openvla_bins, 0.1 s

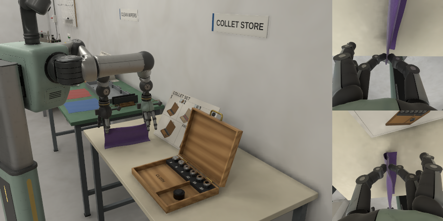R -114 77 1813, 0 94 33, 43 30 -85, 1, tips 0 -9 145, 23 78 145, 0 9 147, -23 78 145. L -337 111 1721, 1 94 34, 43 30 -85, 0, tips 0 9 145, 23 -78 145, 0 -9 147, -23 -84 143. Base. Camera 788, -1 -94 -34

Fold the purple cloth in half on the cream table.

124 135 140 128 128 128 0 128 128 128 128 128 128 128 128 128 128 128 128 124 134 139 128 128 128 0 128 128 128 128 128 128 128 128 128 128 128 128 128 128 128
